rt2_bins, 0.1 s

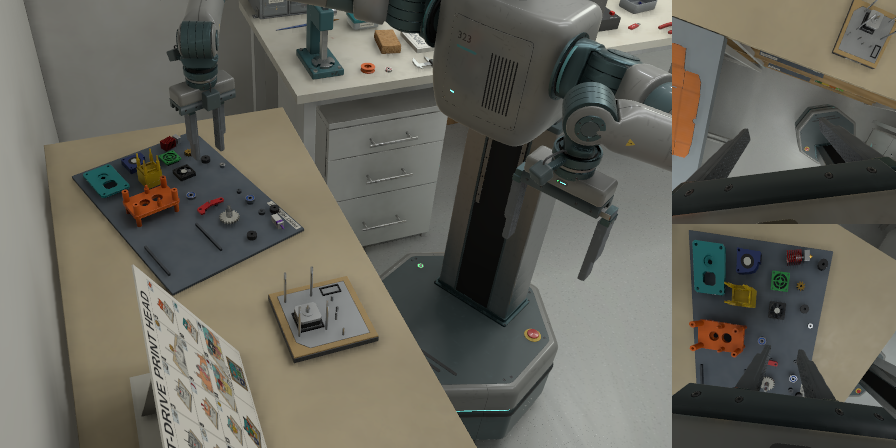R 540 -408 113, 0 0 -100, -99 17 0, 49. L 454 346 251, 0 0 -100, 0 -100 0, 128. Base. Camera 1342 647 1043, -58 -49 -66, -67 74 4

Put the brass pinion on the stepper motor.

0 121 108 119 127 128 132 158 128 128 128 128 128 128 0 128 128 128
